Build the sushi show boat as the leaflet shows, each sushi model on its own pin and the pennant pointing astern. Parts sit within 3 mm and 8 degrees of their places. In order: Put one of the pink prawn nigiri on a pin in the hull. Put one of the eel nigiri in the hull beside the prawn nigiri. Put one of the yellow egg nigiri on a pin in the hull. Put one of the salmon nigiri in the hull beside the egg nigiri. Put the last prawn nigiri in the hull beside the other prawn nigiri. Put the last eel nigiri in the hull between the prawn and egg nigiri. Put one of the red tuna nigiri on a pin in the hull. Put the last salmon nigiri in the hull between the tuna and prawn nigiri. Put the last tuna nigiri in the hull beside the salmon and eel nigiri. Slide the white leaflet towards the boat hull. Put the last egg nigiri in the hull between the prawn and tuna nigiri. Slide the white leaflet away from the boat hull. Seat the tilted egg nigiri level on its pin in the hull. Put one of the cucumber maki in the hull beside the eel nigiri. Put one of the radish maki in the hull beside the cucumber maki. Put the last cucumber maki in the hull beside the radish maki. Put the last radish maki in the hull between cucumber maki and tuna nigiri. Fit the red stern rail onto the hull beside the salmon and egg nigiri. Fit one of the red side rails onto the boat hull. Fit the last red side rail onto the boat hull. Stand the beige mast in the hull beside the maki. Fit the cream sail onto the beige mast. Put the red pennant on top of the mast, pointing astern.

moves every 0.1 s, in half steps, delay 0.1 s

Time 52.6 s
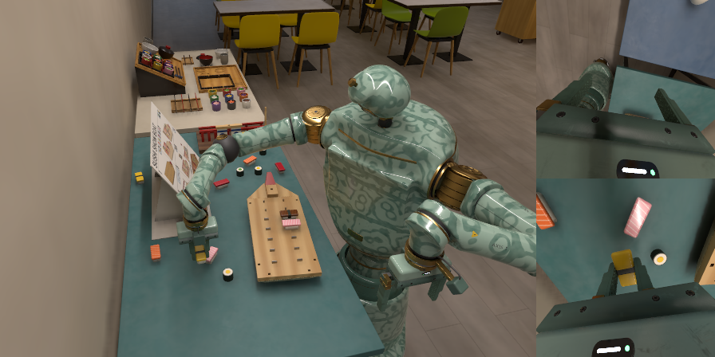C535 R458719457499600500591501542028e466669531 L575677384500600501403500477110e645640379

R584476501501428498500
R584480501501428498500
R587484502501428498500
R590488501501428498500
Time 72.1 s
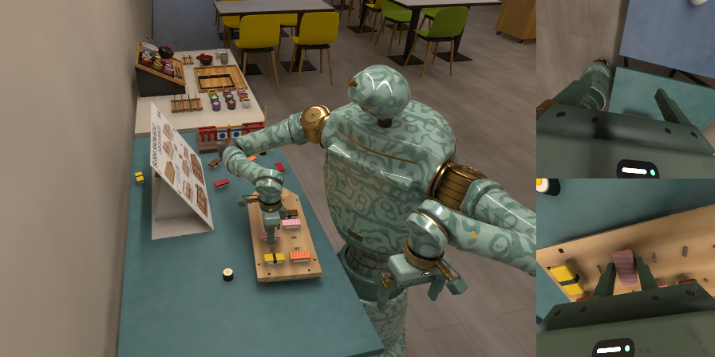C535 R504724483500600500486500599036e469681546 L575677384500600501403500477110e645640379

R428448502500538500500
R412462518500554500500
R415478538500564500505
R424490549500568500500
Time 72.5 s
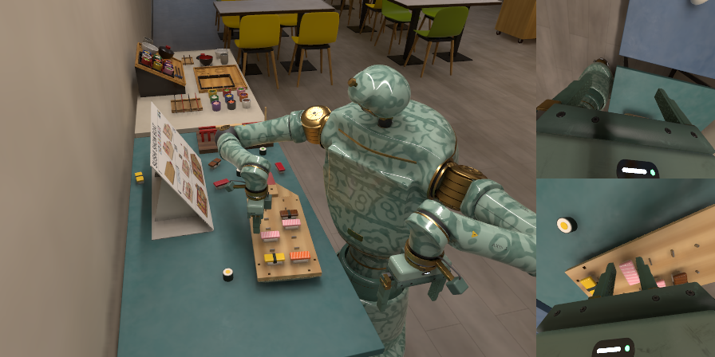C535 R492714484500600500511500599036e467671552 L575677384500600501403500477110e645640379

R431496552502568501507
R439500552501568503500
R444502551501568503503
R448504553500568500500
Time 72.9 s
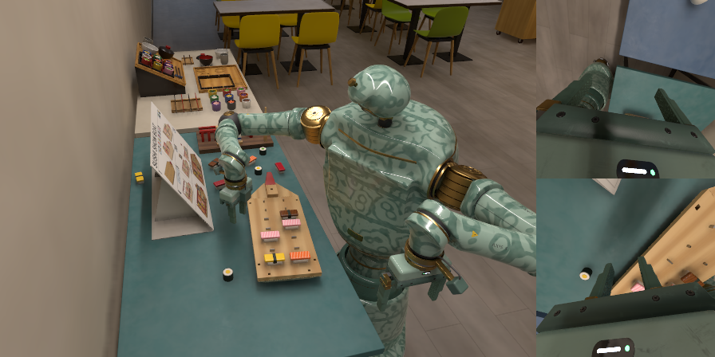C535 R477713494500600500557500582043e469665567 L575677384500600501403500477110e645640379

R449506555500566500500
R450510558501566503500
R452514560501568503500
R455520563500568500500
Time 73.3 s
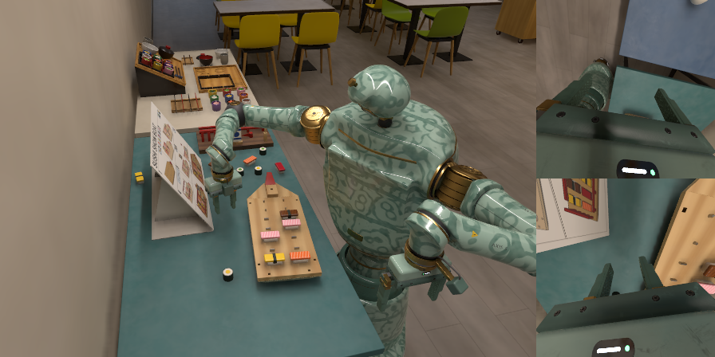C535 R466714505500600500589500545046e474661579 L575677384500600501403500477110e645640379

R457524570500566500500
R464538579502564501500
R475548580501558503500
R492546565499542502500
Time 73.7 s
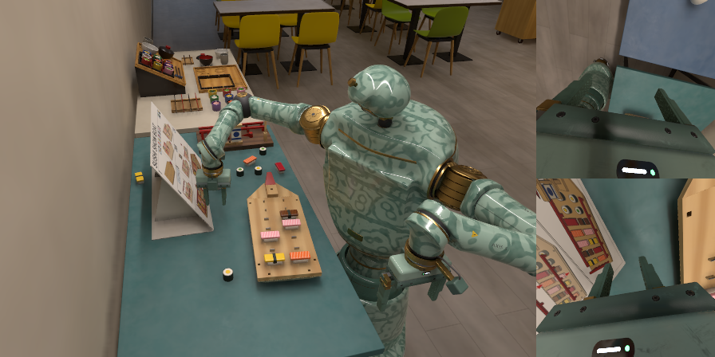C535 R456722522501600500600499492046e482655591 L575677384500600501403500477110e645640379

R506536542499524502500
R509522519500512500500
R505508506
hold
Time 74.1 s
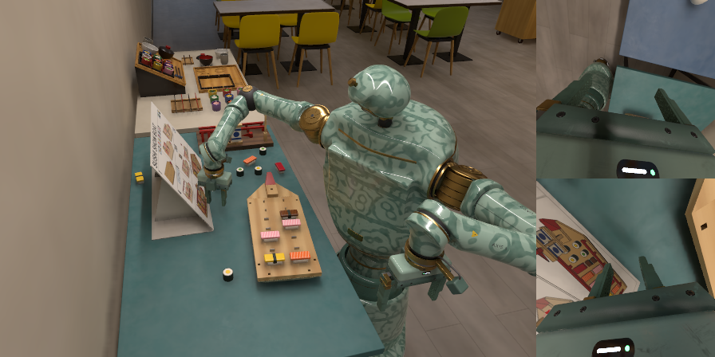C535 R457729530500600500597500475046e485653594 L575677384500600501403500477110e645640379

hold
hold
R500490500e500494500 L502490501e503488503
R500476500e502482501 L501476503e506468508
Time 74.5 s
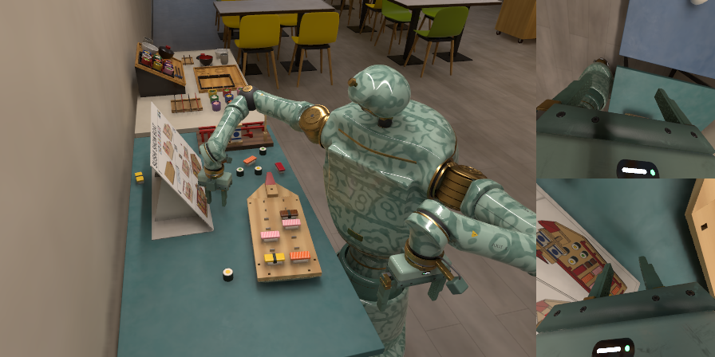C535 R457729530500600500597500475046e485653595 L575677384500600501403500477110e645640379

R500462500499500502500e504470501 L503462503e507450511
R501452503e503462503 L503452503499500502500e507440513
R501444503e505460504 L502444501e504436514
R500442500e505462504 L500442500e502438513
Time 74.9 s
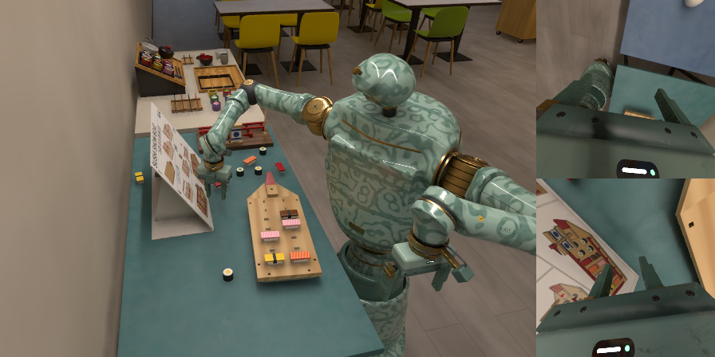C535 R457718530499600500597500475046e486645595 L576666385499600500403499477110e647627382

R501452498e504468501 L500452500e501448511
R500462500e502472501 L500462500e501456509
R502468501e502474501 L500468500e502462507
R502470501e502476501 L502470501e501464504
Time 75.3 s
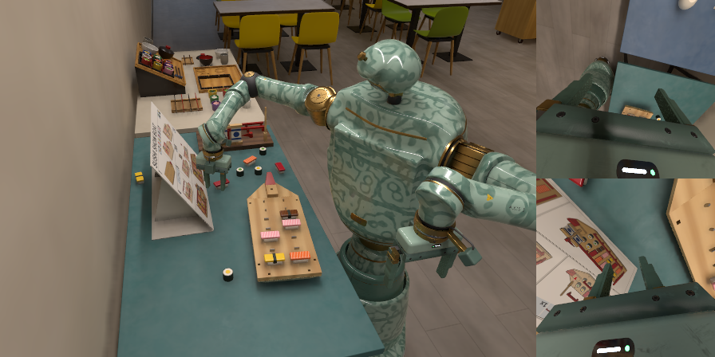C535 R457710530499600499597500475046e486640595 L575658384499600500403499477110e647619384

R500470500e502478501 L502470501e501464504
R500468500e504480501 L500468500e501462504
R500466500e504476501 L500464500e500458506
R501460503e504470501 L500458500e499450508
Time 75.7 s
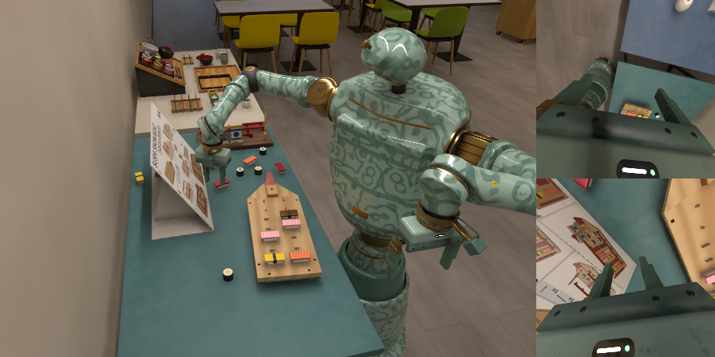C535 R457704530500600499597500475046e487635595 L575652384499600500403500477110e647611385

R500460500e503470499 L502462501e499452508
R500460500e503470499 L500462500e499452508
R500466500e503472499 L498468499e498454506
R502478501e501480496 L500478500e498462506
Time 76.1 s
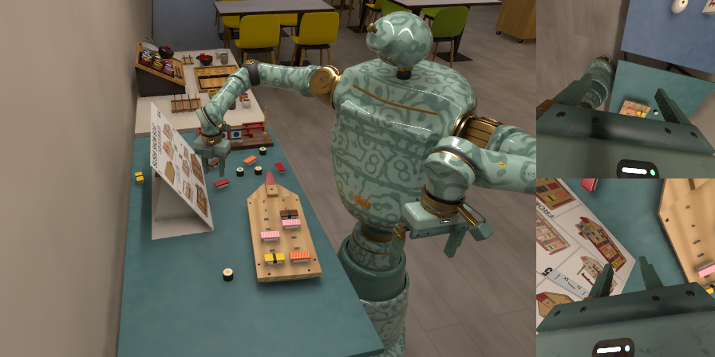C535 R457695530500600499597500475046e487629596 L575644384499600500403500477110e647601387

Re501492496 L500492500501500498500e499478504
R500500500501498498500
hold
R500498500500500500500
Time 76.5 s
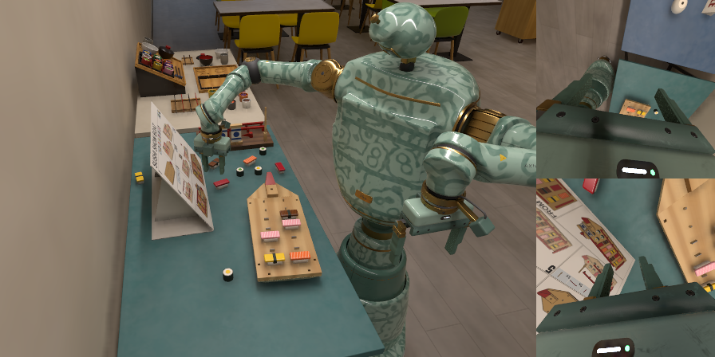C535 R457694530501600500597499476046e488627595 L575642384501600501403501477110e647596388

hold
B499499499
B495496493
B488490482
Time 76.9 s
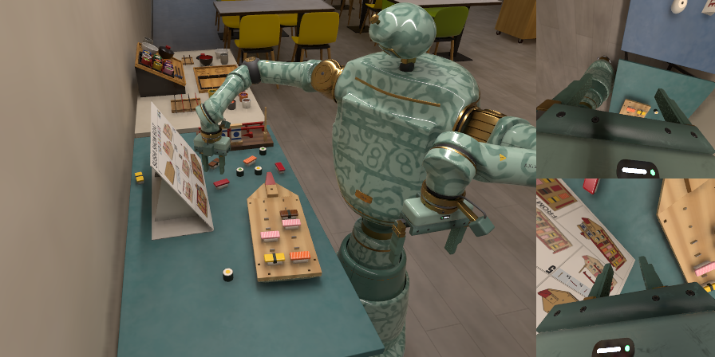C535 R457694531500600500597500475046e488627597 L574642385500600501403501478110e646596388

B479483471
L501494509 B472478462
B468475456
B467473453
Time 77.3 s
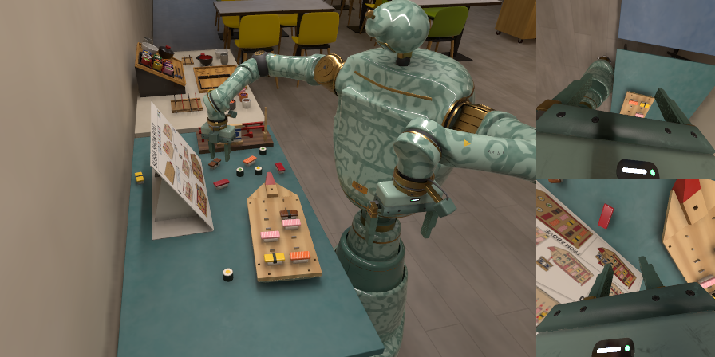C535 R460694556500600500594500467046e496627614 L565642400500600501401501486110e638596395

B467474454
B471477459
B476481466
B484486476
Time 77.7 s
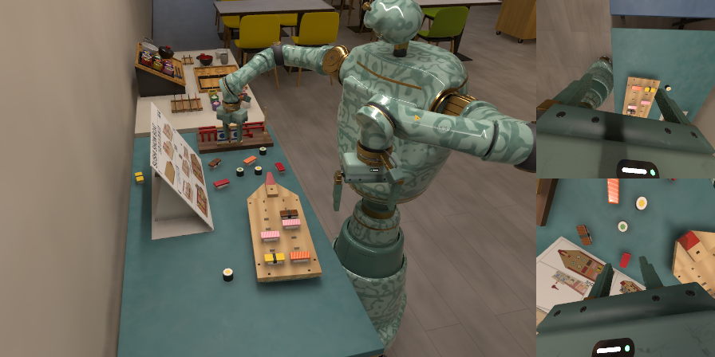C535 R471694593500600499589500454046e516627649 L552642424501600500400501500110e623596410

B492493488
R499498496
hold
hold
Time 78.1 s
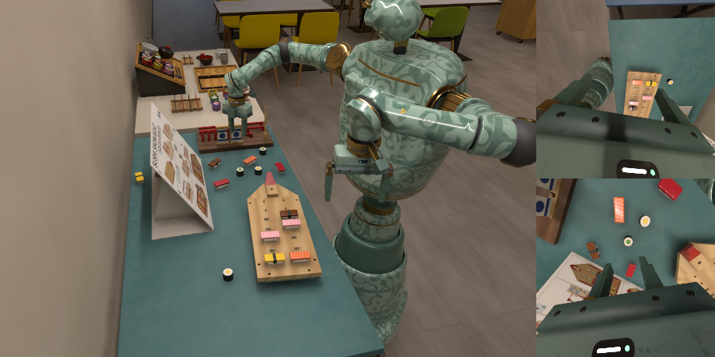C535 R472694598500600499588500452046e519627654 L550642427501600500400501502110e621596413

hold
hold
hold
hold
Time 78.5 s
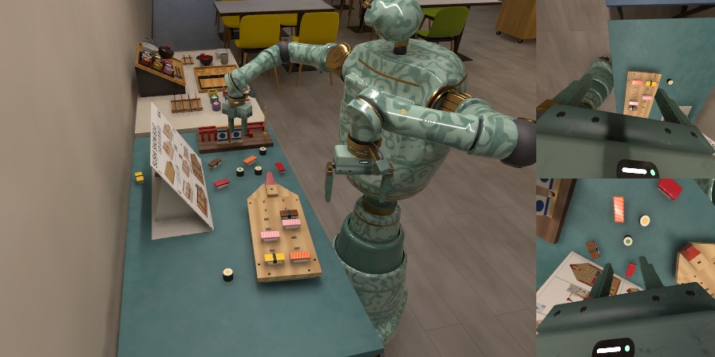C535 R472694598500600500588500452046e519627654 L550642427501600500400500502110e621596413

hold
hold
R487484507
R470472514
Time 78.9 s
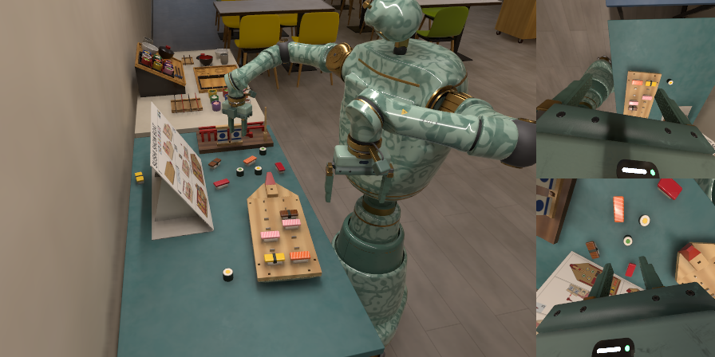C535 R472694598500600500588500452046e519627654 L550642427500600500400500502110e621596413

R439488527
R415518538
R410552541
R415576538
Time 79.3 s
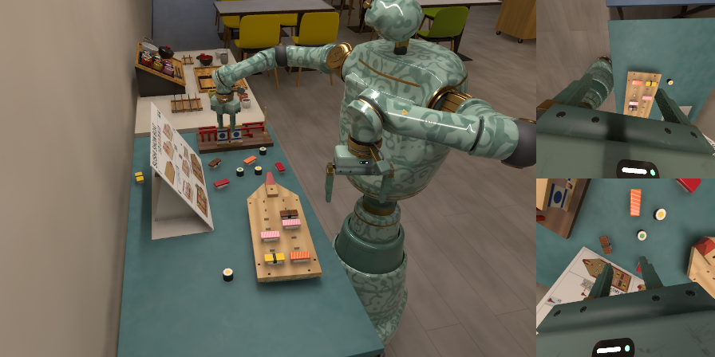C535 R458694604501600499588499452046e516630650 L550642427500600500400500502110e621596413

R431594533
R445604527
R462612521
R474610515503500503500
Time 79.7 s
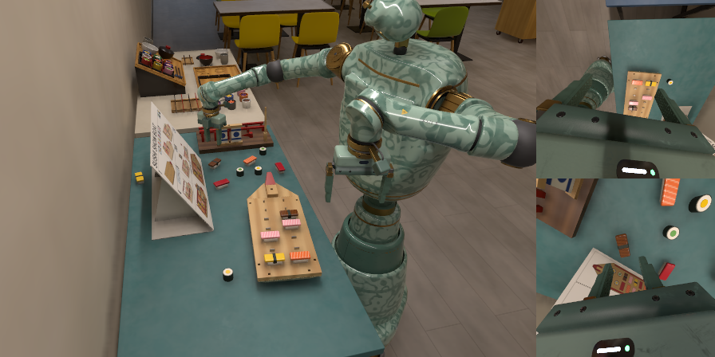C535 R444714610502600499588498452046e510643640 L550642427500600500400500502110e621596413

R487590508
R496564505
R501534503
hold
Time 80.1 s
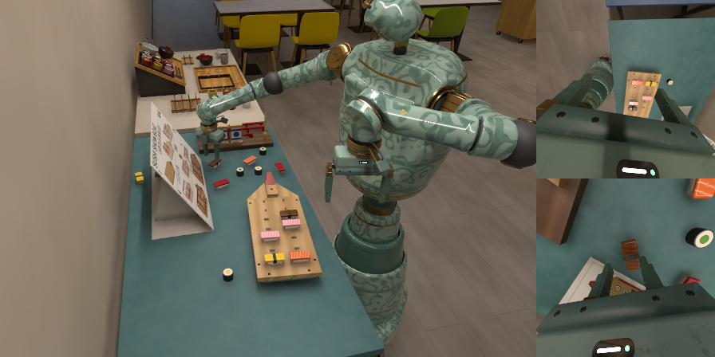C535 R442731611501600500588499452046e508652630 L550642427500600500400500502110e621596413

hold
hold
R509508497499502502500
R519520493499504502500
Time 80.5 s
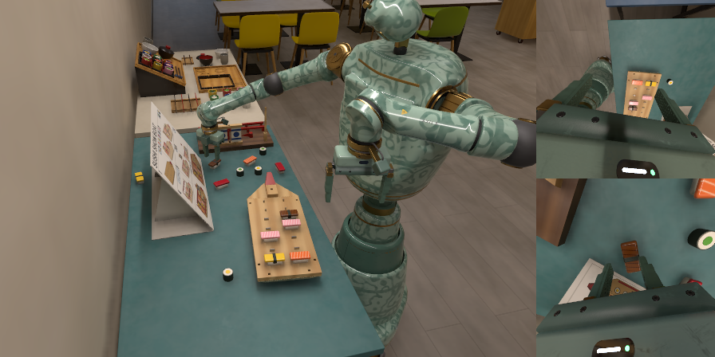C535 R442732611500600500588500452046e509653630 L550642427501600501400501502110e621596413

R516532495
R507534498
R502530501
R499518502
